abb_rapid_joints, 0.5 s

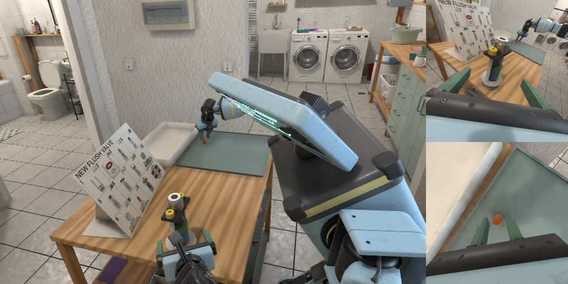R joints 133 80 -110 63 -98 68 43, 487 -753 850, 20 -28 -94, -84 -54 -1, 35. L joints 125 69 -98 128 -49 18 -45, 464 113 985, 29 -91 -30, -95 -30 2, 110. Torso joints 339. Base. Camera 327 641 1553, 7 -88 -47, -100 -5 -6
T_ROB_R: MoveAbsJ [133.2,79.8,-109.8,63.2,-97.7,67.6,43.4], vmax, fine, tool0;
T_ROB_R: g_MoveTo 35.1;
T_ROB_L: MoveAbsJ [125.0,68.7,-98.1,128.3,-48.9,18.1,-44.9], vmax, fine, tool0;
T_ROB_L: g_MoveTo 110.0;
Set_torso [338.7];
Set_base [0.0,0.0,0.0];

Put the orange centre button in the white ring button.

T_ROB_R: MoveAbsJ [133.1,79.9,-109.8,63.4,-97.7,67.5,43.5], vmax, fine, tool0;
T_ROB_R: g_MoveTo 10.1;
Set_base [0.0,0.1,0.0];
